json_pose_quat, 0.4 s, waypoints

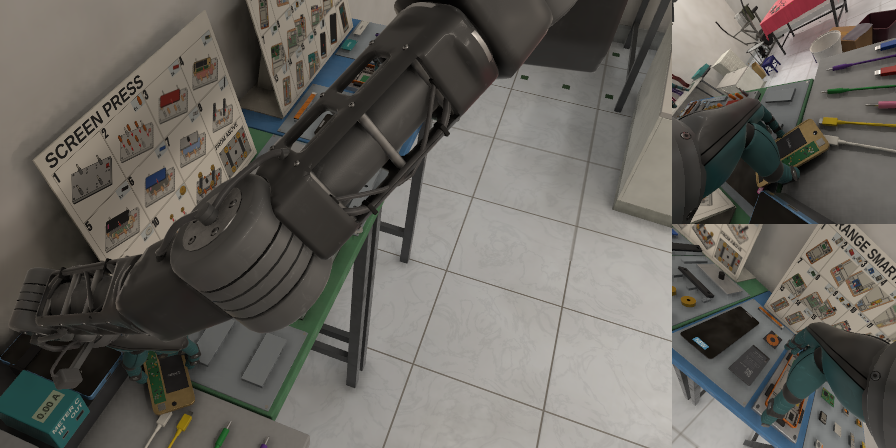R 158 -339 91, 0 0 -100, 100 0 0, 96, tips 15 -12 123, 21 106 124, 4 106 125, -13 107 122. L 399 398 16, 5 -2 -100, 84 55 4, 35, tips 15 -12 124, 15 -79 125, 7 -43 67, -10 -41 59. Base. Camera 83 781 801, 13 -67 -73, -98 -21 2
{"right": {"position": [0.158, -0.339, 0.091], "rotation": [0.002, -0.707, -0.707, 0.000], "gripper": 0.096, "thumb": [0.015, -0.012, 0.123], "index": [0.021, 0.106, 0.124], "middle": [0.004, 0.106, 0.125], "ring": [-0.013, 0.107, 0.122]}, "left": {"position": [0.399, 0.398, 0.016], "rotation": [0.028, 0.475, 0.880, 0.005], "gripper": 0.035, "thumb": [0.015, -0.012, 0.124], "index": [0.015, -0.079, 0.125], "middle": [0.007, -0.043, 0.067], "ring": [-0.010, -0.041, 0.059]}, "base": [0.000, 0.000, 0.000]}

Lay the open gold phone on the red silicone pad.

{"right": {"rotation": [0.000, -0.707, -0.707, 0.000]}, "left": {"position": [0.388, 0.380, 0.036], "rotation": [0.026, 0.396, 0.918, 0.004], "gripper": 0.020, "thumb": [0.016, -0.027, 0.123], "index": [0.016, -0.065, 0.123], "middle": [0.007, -0.043, 0.065], "ring": [-0.010, -0.042, 0.056]}}
